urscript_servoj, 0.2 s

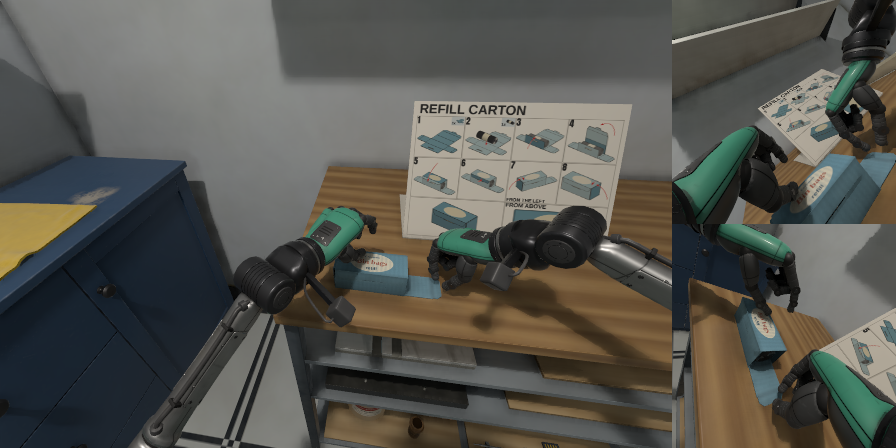R joints 60 57 -54 112 65 -54 8, 543 -140 29, 9 7 -99, 76 65 12, 2, tips 15 34 124, 16 59 125, 6 44 74, -10 41 66, -21 39 59. L joints 23 16 -25 117 22 -38 0, 574 2 85, 59 -39 -70, -58 39 -71, 17, tips 15 -24 124, 15 -70 126, 6 -44 74, -10 -40 66, -21 -39 60. Torso joints 188. Base. Camera 178 9 427, 79 9 -61, 10 -99 -2
servoj([1.0485, 0.9902, -0.9387, 1.9552, 1.1299, -0.9508, 0.1367]) # right
rq_move(250) # right
set_thumb([0.015, 0.034, 0.124]) # right
set_index([0.016, 0.059, 0.125]) # right
set_middle([0.006, 0.044, 0.074]) # right
set_ring([-0.010, 0.041, 0.066]) # right
set_little([-0.021, 0.039, 0.059]) # right
servoj([0.4069, 0.2709, -0.4326, 2.0432, 0.3778, -0.6591, 0.0028]) # left
rq_move(209) # left
set_thumb([0.015, -0.024, 0.124]) # left
set_index([0.015, -0.070, 0.126]) # left
set_middle([0.006, -0.044, 0.074]) # left
set_ring([-0.010, -0.040, 0.066]) # left
set_little([-0.021, -0.039, 0.060]) # left
set_torso([0.188])
set_base([0.000, 0.000, 0.0000])

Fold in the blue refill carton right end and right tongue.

servoj([1.0437, 0.9894, -0.9403, 1.9542, 1.1247, -0.9445, 0.1370]) # right
rq_move(248) # right
set_index([0.016, 0.060, 0.126]) # right
servoj([0.4028, 0.2731, -0.4328, 2.0430, 0.3782, -0.6542, 0.0019]) # left
rq_move(211) # left
set_thumb([0.016, -0.025, 0.125]) # left
set_middle([0.006, -0.043, 0.074]) # left
set_ring([-0.010, -0.040, 0.067]) # left
set_base([0.000, 0.000, 0.0001])
